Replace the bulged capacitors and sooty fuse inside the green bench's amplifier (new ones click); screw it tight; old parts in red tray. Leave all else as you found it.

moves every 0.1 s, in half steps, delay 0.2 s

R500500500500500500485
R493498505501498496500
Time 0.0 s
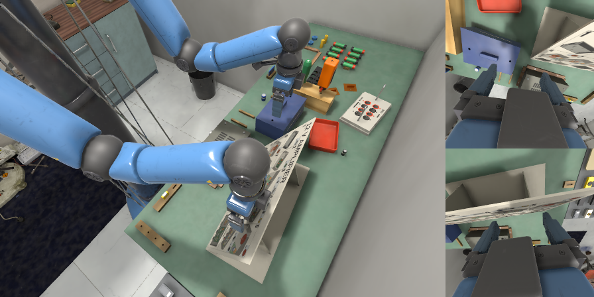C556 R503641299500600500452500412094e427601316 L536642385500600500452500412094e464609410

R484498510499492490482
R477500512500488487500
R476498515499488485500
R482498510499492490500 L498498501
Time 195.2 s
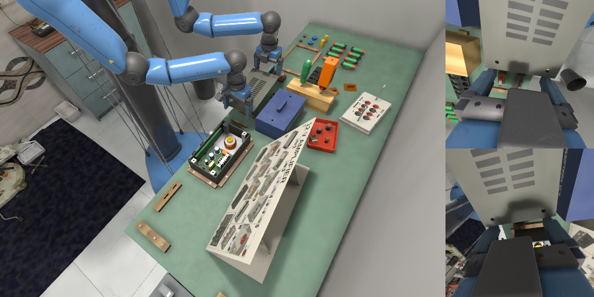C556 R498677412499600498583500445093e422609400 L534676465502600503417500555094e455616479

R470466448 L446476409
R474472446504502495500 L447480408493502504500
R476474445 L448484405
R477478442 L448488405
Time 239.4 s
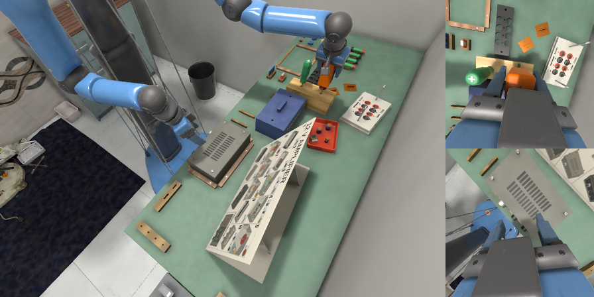C556 R465663375540591514538497407073e371615401 L587653433523593530579500439049e503595452

R515470546514508466500 L500498500500500500490
R515468546515508468500 L500498500500500500490
R517468545515508468500
R515470542513508468500
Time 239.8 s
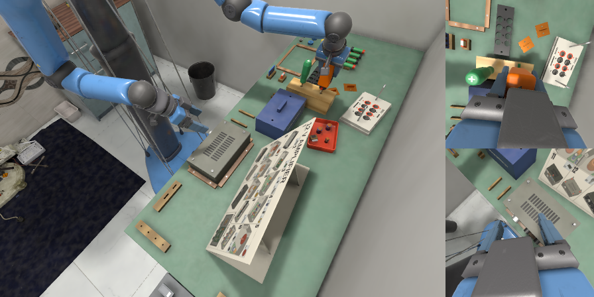C556 R469656385562576518531497405076e359612405 L587653433523593530579500439046e503595452

R510476533509506475500
R506484524506504481500
R504492512503504489500
R500498504
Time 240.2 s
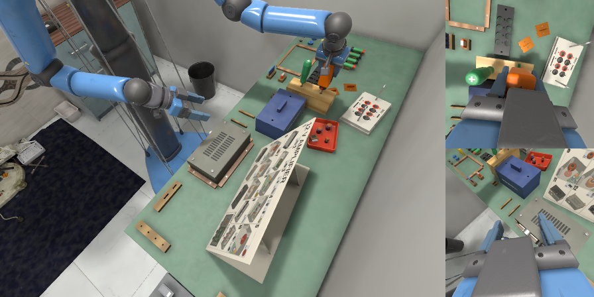C556 R472650393577560520526500403076e350608405 L587653433523593530579500439046e503595453

hold
hold
R500498500
hold
hold
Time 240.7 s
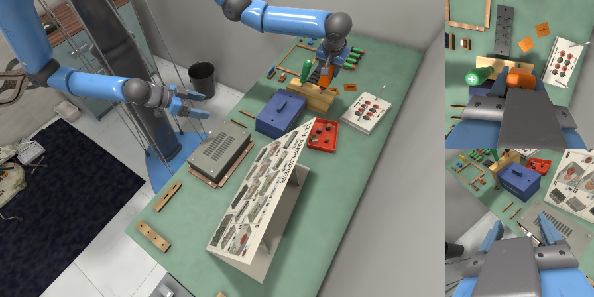C556 R472650394580557520524500403076e348607404 L587653433523593530579500439046e503595452

hold
L500484500
L500468500
L500452500
L497440499
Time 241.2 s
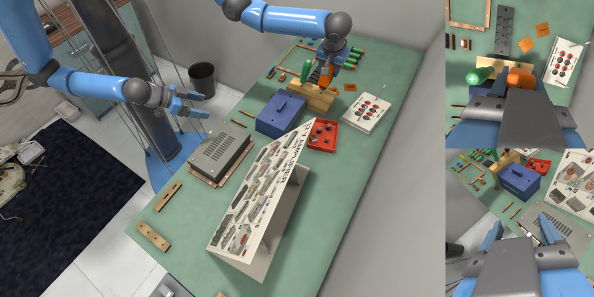C556 R472650394579557520524500403076e348608404 L587653433523593530579500439046e503595453

L497436499
L497436499500500500500
L495438496500504500500
L493440490500508500500
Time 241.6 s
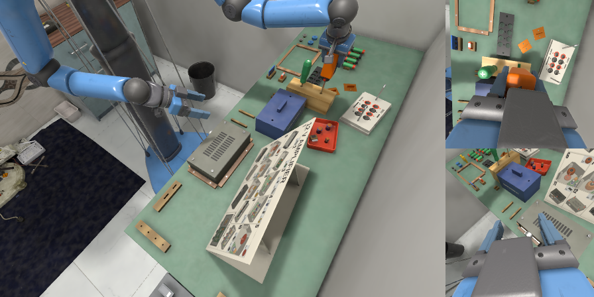C556 R472650394580557520524500403076e349608404 L587641433523593530579500439046e503595452

L483450480500518500500
L470462468500530500500
L461470464500536500500
L458474463498538501500
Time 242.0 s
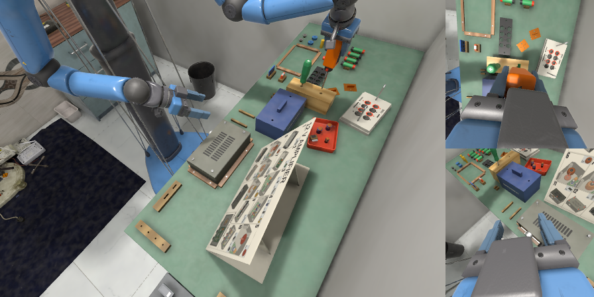C556 R472650394579557520524500403076e349607404 L585629430525593528575500433046e502595451

L455478465498538501500
L452480469500536500500
L451484471500536500500
L449486472500538500500
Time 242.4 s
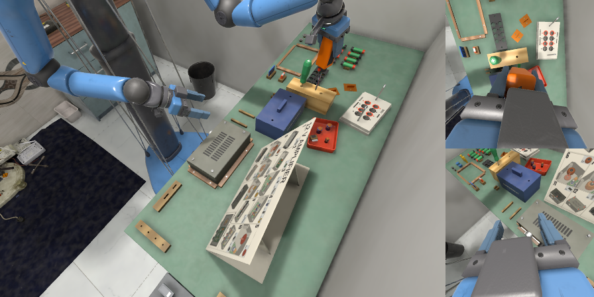C556 R472650394580557520524500403076e349608404 L576623423532593519553499415046e495599451

L446490474500538500500
L444490475500536500500
L441494477498536501500
L440496480498536501500
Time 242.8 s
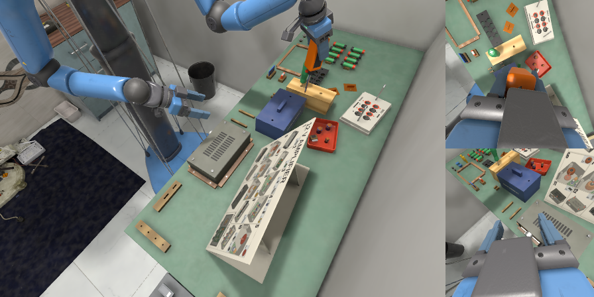C556 R472650394579557520524500403076e349608404 L565621416536593509527499404046e487604453

L438498480500538500500
L438500480500538500500
L436502481500538500500
L435502484500536500500
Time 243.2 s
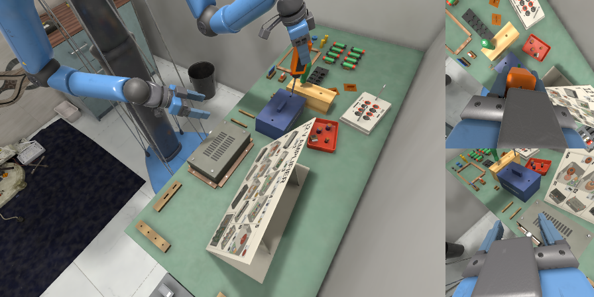C556 R472650394579557520524500403076e349608404 L552620412537593498499498400046e479609456

L434504482500536500500
L433506483500536500500
L434508485500538500500
L432508486500538500500
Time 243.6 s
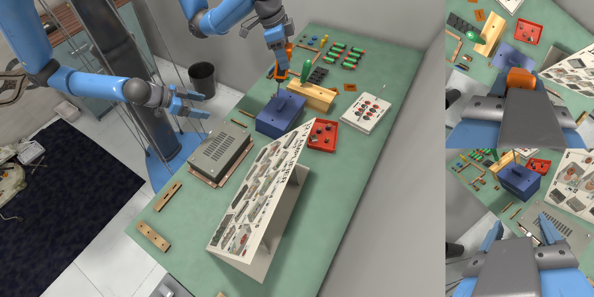C556 R472650394579557520524500403076e349608404 L538621407535593488471498404046e470612461

L432510486500536500500
L432510486500536500500
L434512485500538500500
L434512485500538500500
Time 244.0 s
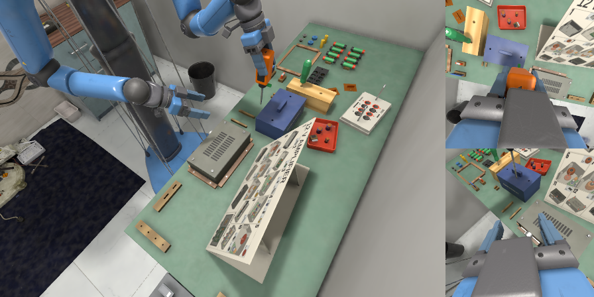C556 R472650394579557520524500403076e349608404 L523623404531593478445499417046e462615467

L434512487500538500500
L434512487500536500500
L434514485500536500500
L435514484500538500500
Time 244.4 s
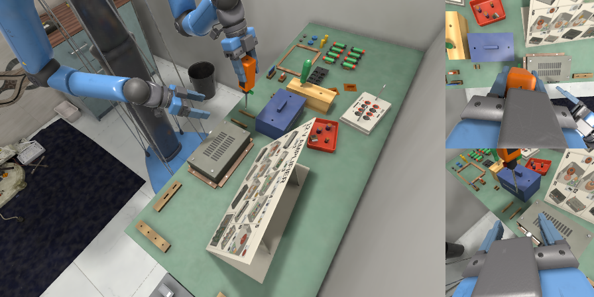C556 R472650394580557520524500403076e349608404 L509626401524592470423499436046e456616473

L437512483500538500500
L441512486500536500500
L453510488500528500500
L469506492500520500500
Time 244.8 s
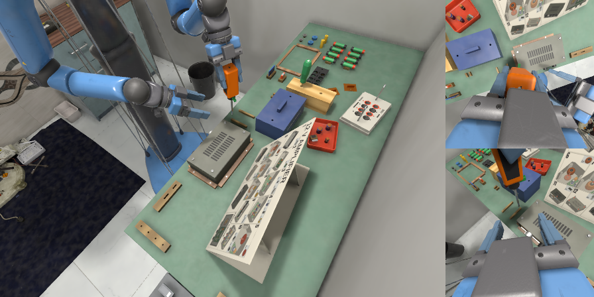C556 R472650394580557520524500403076e349608404 L494630397515592465408500460046e452616478

L482502496500512500500
hold
L500498500
hold
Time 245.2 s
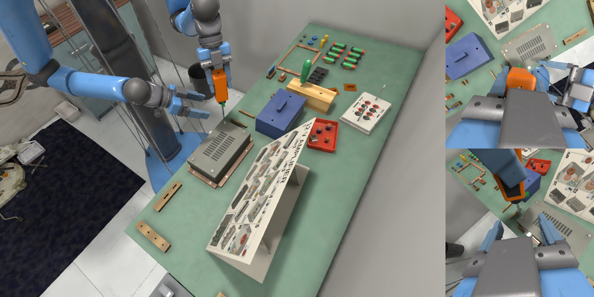C556 R472650394580557520524500403076e349607404 L487632395509592463403500475046e451616480

hold
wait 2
R513500504
R529500508
R545500513
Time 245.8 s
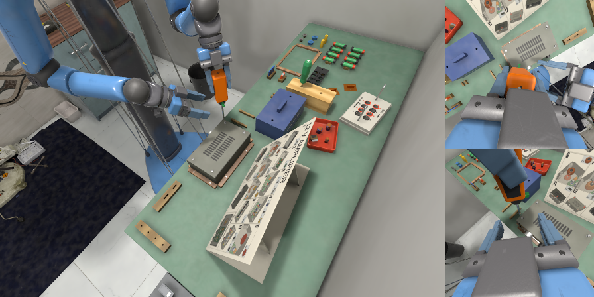C556 R473650395580557520524500403076e349608403 L487632395509592463403500475046e451616480

R555498514
R558498515
R551498516
R529498517
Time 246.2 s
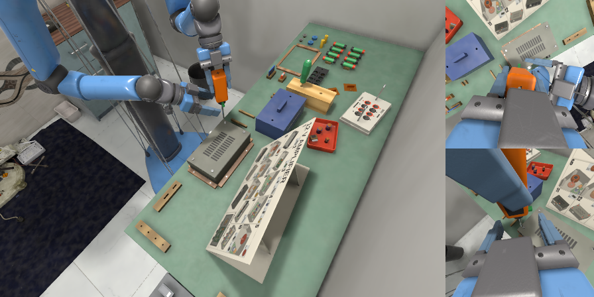C556 R483650397580557520524500403076e356611399 L487632395509592463403500475046e451616480

R509498518
R498500517
R495500516
hold
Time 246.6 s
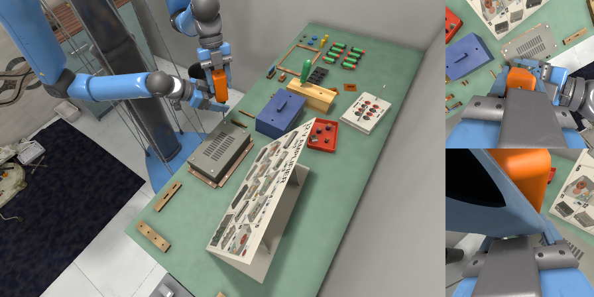C556 R488649401579557520524500403076e362613396 L487632395509592463403500475046e451616480

hold
hold
hold
R490498489
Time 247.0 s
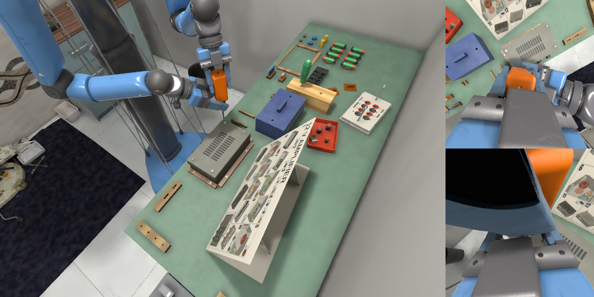C556 R488649402580557520524500403076e361613395 L487632395509592463403500475046e451616480

R477498478
R451500476
R424502476
R408510476
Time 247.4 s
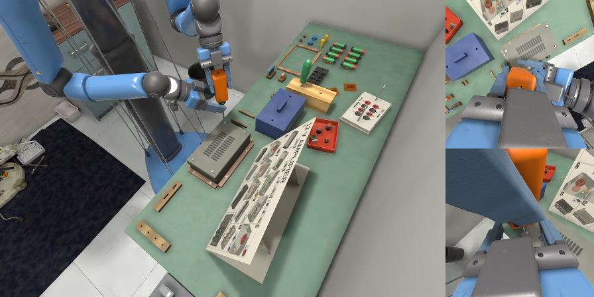C556 R484649399579557520524500403076e359612396 L487632395509592463403500475046e451616480

R401520475
R404530476 L500502500
R415534479 L503510501500502500500
R436528486 L503514501498502501500
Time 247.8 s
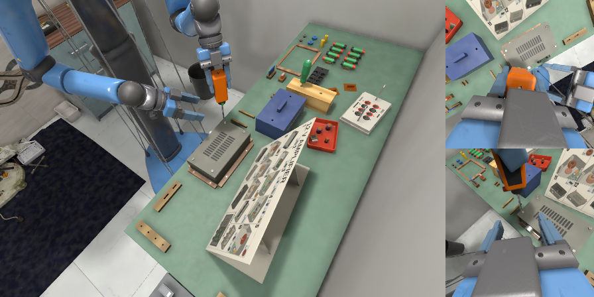C556 R464653394579557520524500403076e345605407 L487632395509592463403500475046e451616480

R461516491500500500500 L503512501497502499500
R482508496
L500500500
hold
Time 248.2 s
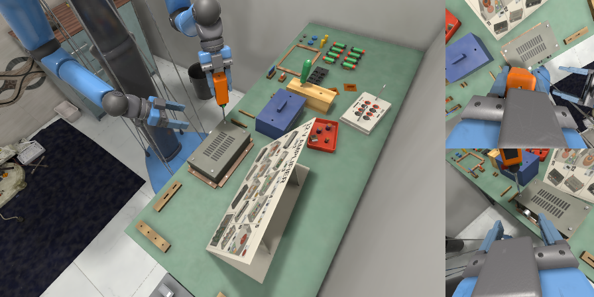C556 R452658391580557520524500403076e344600425 L487635395509592462403500477046e450616481

R499500498
hold
L500498500
L500502500
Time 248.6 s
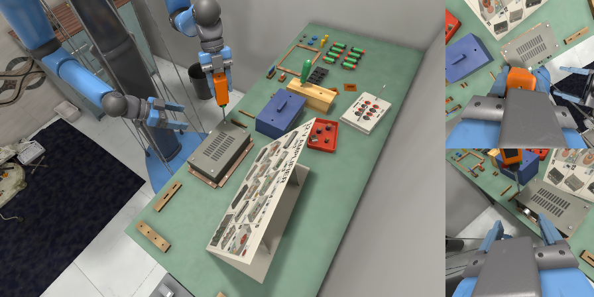C556 R452658391580557520524500403076e345600426 L487635395509592462403500477046e450616482

L500508500
L498512501
L498514501
L498516501501500502500
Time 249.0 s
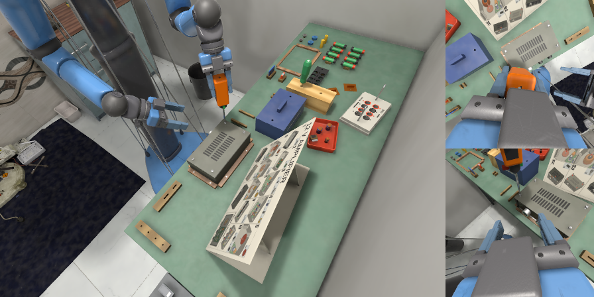C556 R452658391580557520524500403076e345600426 L487636395509592462403500477046e450616482

L500518500
L500518500
hold
hold
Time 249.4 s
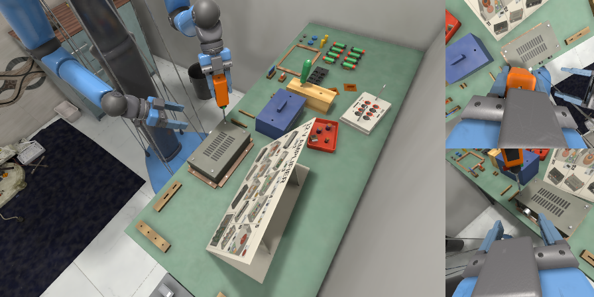C556 R451658391580557520524500403076e345600426 L487636395510592461403501477046e449616482

hold
hold
hold
hold
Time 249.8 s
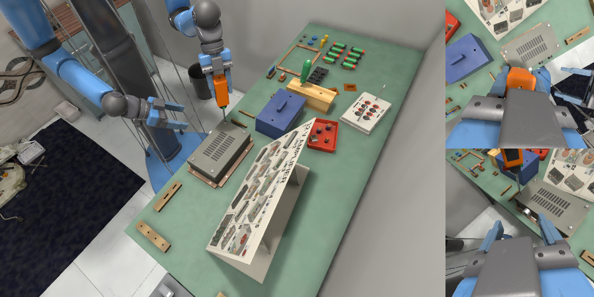C556 R451658391580557520524500403076e345600426 L487637395510592462403501477046e450616482

hold
hold
L500516500
hold
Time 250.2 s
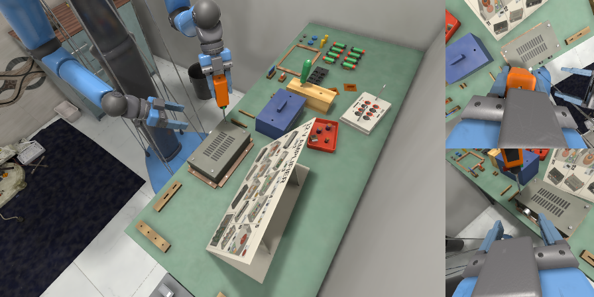C556 R451658391580557520524500403076e345600426 L487637395510592462403501477046e449616482

hold
L500516500
hold
hold
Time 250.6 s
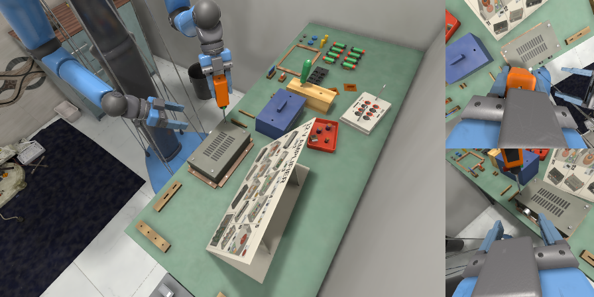C556 R451658391580557520524500403076e345600426 L487637395510592462403501477046e449616482

L498516501
hold
L500516500
L500516500
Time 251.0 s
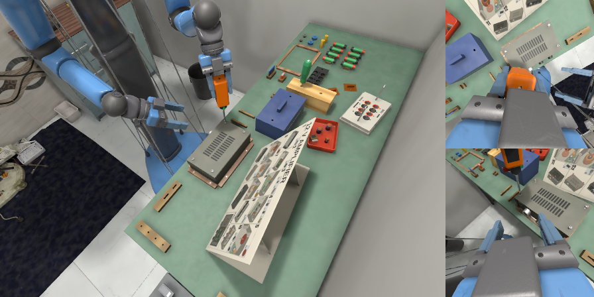C556 R451658391580557520524500403076e345600426 L487637395510592462403501477046e449616482

hold
hold
L500516500
hold
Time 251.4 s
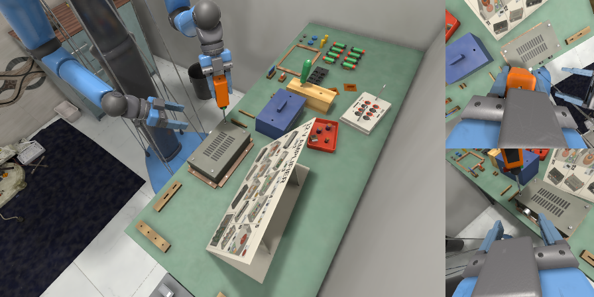C556 R451658391580557520524500403076e345600426 L487637395510592462403501477046e449616483

hold
L498516501
hold
hold
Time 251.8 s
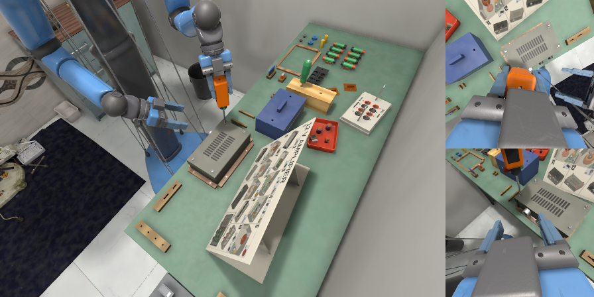C556 R451658391580557520524500403076e345600426 L487638395510592461403500476046e449616483

hold
hold
hold
hold
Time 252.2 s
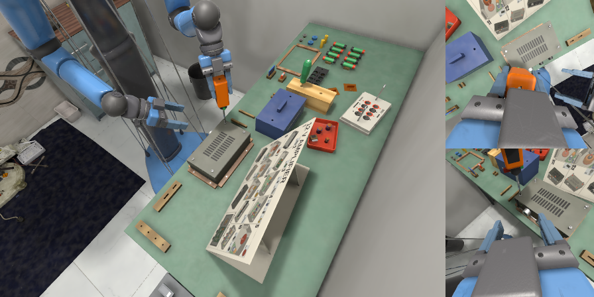C556 R451658391580557520524500403076e345600426 L487638395511592461403501475046e449616483

L500512500
L500506500
L500504500501498502500
L500502500501492502500
L501500502501488502500
L501496502501488502500
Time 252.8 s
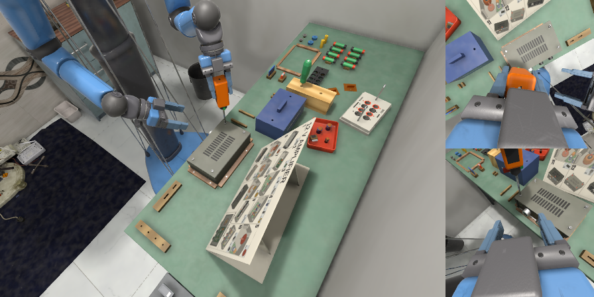C556 R452658391580557520524500403076e345600426 L487638395511592462404500474046e449616483

L498492501501492502500
L498488501
L498490501
hold
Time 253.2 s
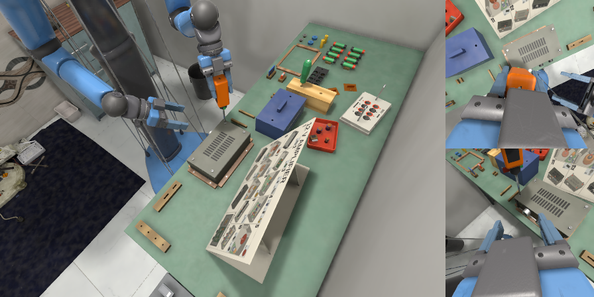C556 R452658391580557520524500403076e345600426 L488637395513592463406500467046e449616483

hold
hold
L500488500500502500500
L501478497500504500500
L514478488500506500500
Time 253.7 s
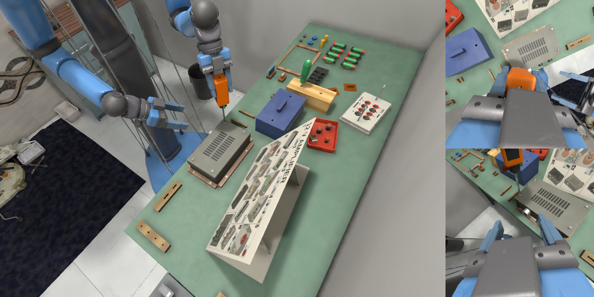C556 R452658391580557520524500403076e345600426 L487636395512592463406499467046e450616482

L531482477500508500500
L550490462500508500500
L563498452499508498500
L562502454499506498500
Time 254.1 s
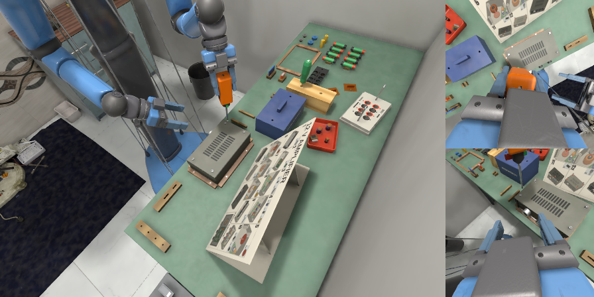C556 R452658391580557520524500403076e345600426 L492632391510592462404499472046e452616477

L553502463500506500500
L530508480
L510512493
L500508500
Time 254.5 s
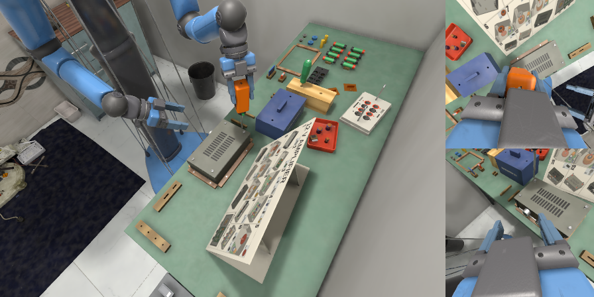C556 R452658391580557520524500403076e345600426 L505633382508592462403499477046e460615465

hold
hold
hold
L501500502
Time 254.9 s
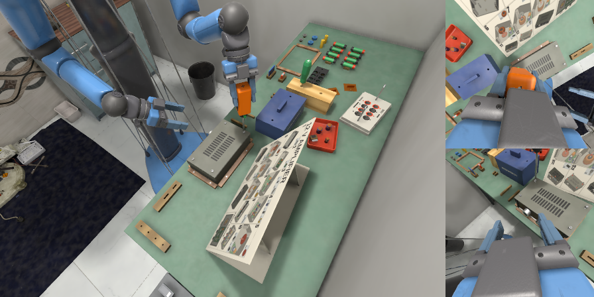C556 R452658391580557520524500403076e345600426 L505635382509592462403499477046e461615465

L503502501
L501508502
L501512502
L498514501
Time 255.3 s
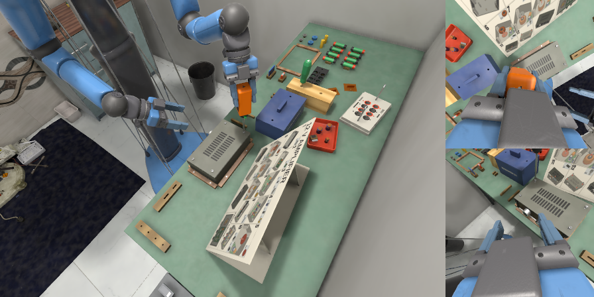C556 R452658391580557520524500403076e345600426 L506635382509592462403499477046e461615465

L498516501
hold
hold
hold
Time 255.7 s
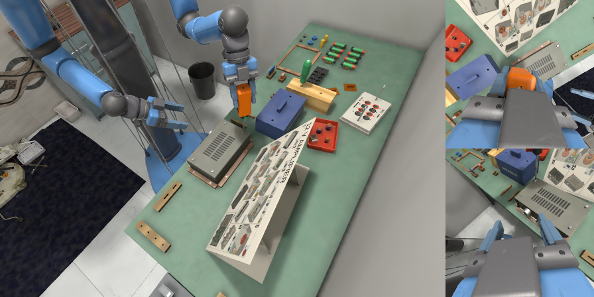C556 R451658391580557520524500403076e345600426 L505636382509592461403500477046e460615465

hold
hold
L500516500
hold
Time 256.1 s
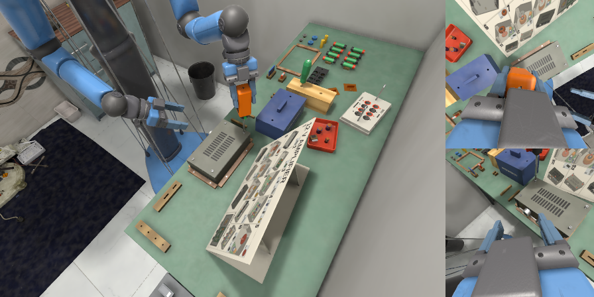C556 R451658391580557520524500403076e345600426 L505636382509592462403500477046e460615465

L500516500
hold
hold
L500516500
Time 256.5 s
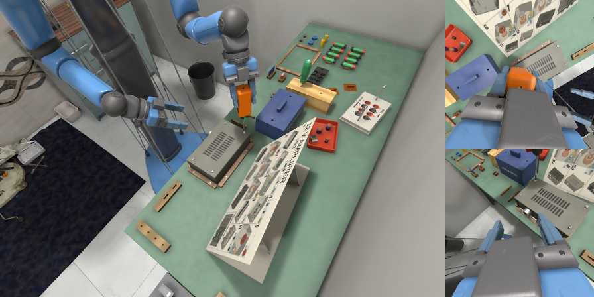C556 R451658391580557520524500403076e345600426 L505637382509592462403500477046e460615465

hold
hold
L500516500
hold
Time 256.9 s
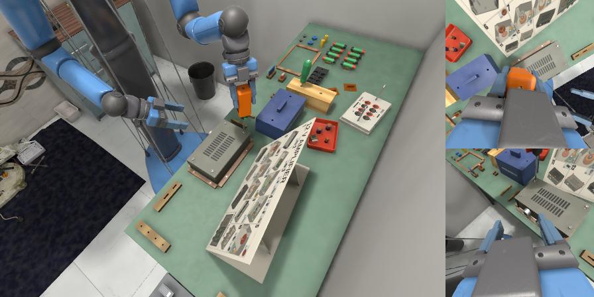C556 R451658391580557520524500403076e345600426 L505637382509592462403500477046e460615465

L500516500
hold
hold
L500516500
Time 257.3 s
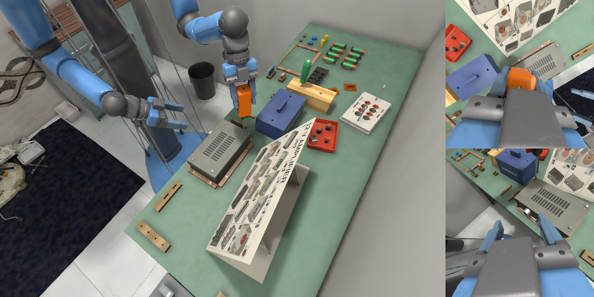C556 R451658391580557520524500403076e345600426 L505637382509592462403500477046e460615466

hold
L501516502
hold
L500516500
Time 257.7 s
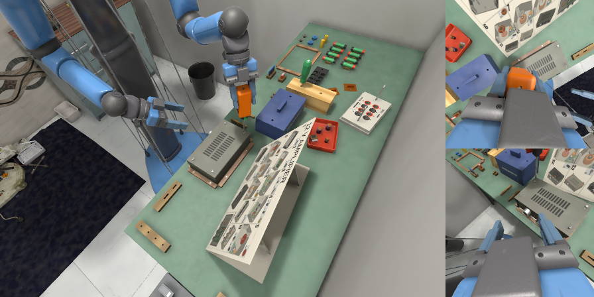C556 R451658391580557520524500403076e345600426 L505637382509592462403500477046e460615466

L500516500
hold
L500516500
hold
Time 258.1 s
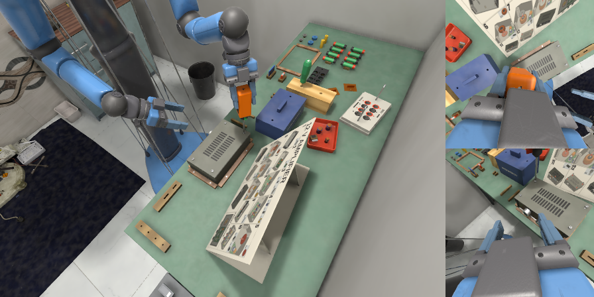C556 R451658391580557520524500403076e345600426 L505638382509592461403500476046e460615466

hold
hold
hold
hold
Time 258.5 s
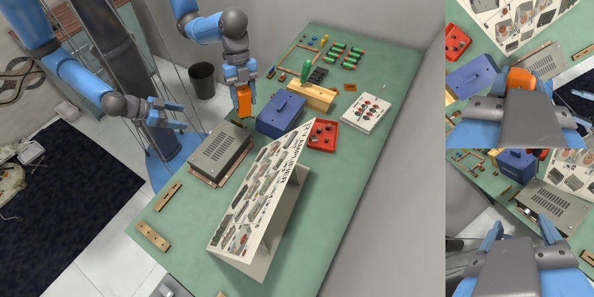C556 R451658391580557520524500403076e345600426 L505638382510592462403500475046e460615466

L500510500
L501506502
L501504502501498502500
L501500502502492499500
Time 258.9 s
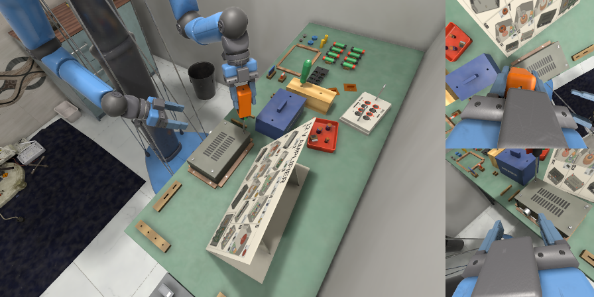C556 R451658391580557520524500403076e345600426 L505638382510592462403500475046e460615466

L501498502502488499500
L501496502502488499500
L501490502502492499500
L500486500
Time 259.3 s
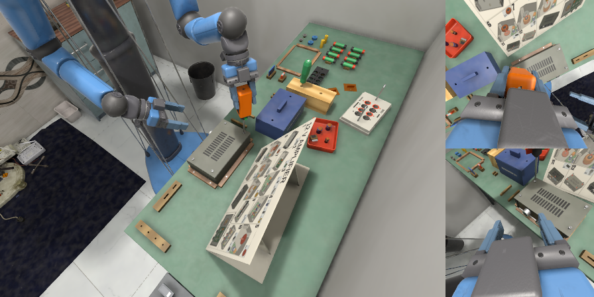C556 R452658391580557520524500403076e345600426 L506638382512592462405499469046e459615466

L500490500
hold
hold
L498486501500504500500
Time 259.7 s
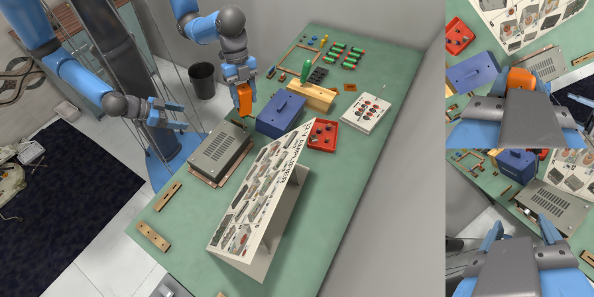C556 R452658391580557520524500403076e345600426 L506636382513592464406500467046e460615465

L495476496500506500500
L484476479498506501500
L470486459
L454492438500504500500
